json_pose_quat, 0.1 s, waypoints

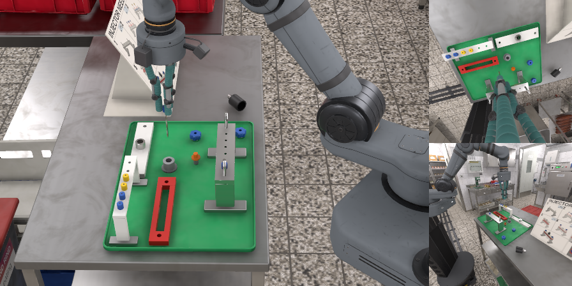R 621 125 241, 2 1 -100, 93 -37 2, 13. Camera -260 906 1090, 53 -56 -63, -74 -67 -3
{"arm": {"position": [0.621, 0.125, 0.241], "rotation": [0.003, 0.828, 0.560, 0.013], "gripper": 0.013}}

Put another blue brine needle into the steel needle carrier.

{"arm": {"position": [0.589, 0.056, 0.225], "rotation": [0.002, 0.852, 0.523, 0.008], "gripper": 0.009}}
